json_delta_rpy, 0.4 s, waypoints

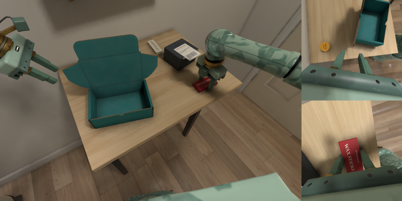R 530 -326 17, 5 -13 -99, -95 -30 0, 49. L 539 233 163, 10 -47 -88, -100 -4 -9, 40. Base. Head -10 55. Camera 155 -13 498, 56 -10 -82, -18 -98 0

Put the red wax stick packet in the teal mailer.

{"right": {"position": {"x": -27.5, "y": 115.7, "z": 81.9}, "rotation": {"roll": 0.1, "pitch": 0.1, "yaw": 26.5}, "grip": 0.42}, "left": {"position": {"x": -0.2, "y": 0.3, "z": 0.1}}, "head": {"pan": -0.1, "tilt": 0.0}}
